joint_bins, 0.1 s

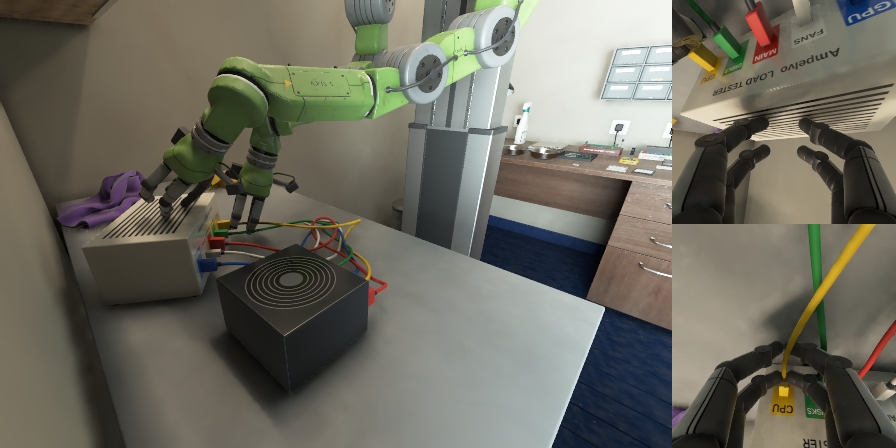R joints -17 -8 70 25 7 -91 -13, 578 -134 42, 29 -26 -92, 52 85 -8, 0, tips 18 -8 147, 18 8 147, -18 9 143, -18 -9 144. L joints -17 37 20 35 53 -70 -121, 713 -127 140, 36 -62 -70, 86 51 0, 32, tips 18 23 146, 18 -25 146, -18 -24 147, -18 24 146. Torso joints 748. Base. Camera 858 468 325, -63 -66 -41, -72 69 -2

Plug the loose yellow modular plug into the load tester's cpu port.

128 128 128 128 128 128 128 25 128 124 128 128 132 128 128 139 133 128 117 133 128 128 128 128 128 128 128 65 128 128 128 128 128 128 128 128 128 128 128 128 128 128 128 128
